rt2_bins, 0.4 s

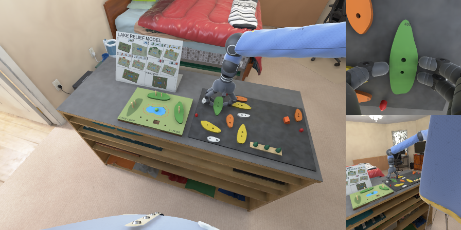R 810 -119 21, 0 0 -100, 8 100 0, 51, tips 0 -37 161, 15 36 163, -15 36 163. Base. Camera 133 10 718, 61 13 -78, 20 -98 0

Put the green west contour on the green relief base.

0 128 128 126 128 128 128 174 128 130 127 128 126 127 128 126 126 128 128 128
